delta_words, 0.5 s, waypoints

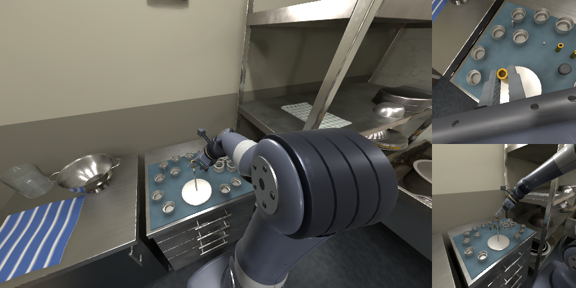R -98 447 446, -64 72 26, 39 1 92, 14. Base. Camera 671, 0 61 79, 100 0 0

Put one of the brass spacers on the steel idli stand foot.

R down 106 tipleft 1 close 6 B500500500
